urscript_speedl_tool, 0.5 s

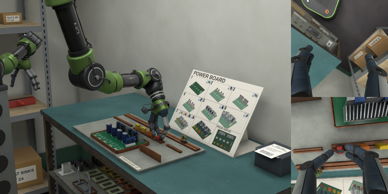R 59 604 1527, 0 100 0, -57 0 82, 29, tips 0 -23 145, 12 22 146, -12 22 146. L -602 479 1853, 0 100 0, -94 0 35, 126, tips 0 75 145, 12 -74 147, -12 -74 147. Base. Camera 654, 0 28 96, 100 0 0

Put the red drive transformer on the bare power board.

speedl(in_tool([0.000, -0.001, 0.014, 0.00, 0.00, 0.00]), a=5) # right
rq_move(197) # right
set_thumb([0.000, 0.000, 0.000]) # right
set_index([0.000, 0.000, 0.000]) # right
set_middle([0.000, 0.000, 0.000]) # right
speedl(in_tool([0.000, 0.000, 0.000, 0.00, 0.00, 0.00]), a=5) # left
rq_move(0) # left
set_thumb([0.000, 0.000, 0.000]) # left
set_index([0.000, 0.000, 0.000]) # left
set_middle([0.000, 0.000, 0.000]) # left
set_base([0.000, 0.000, 0.000])
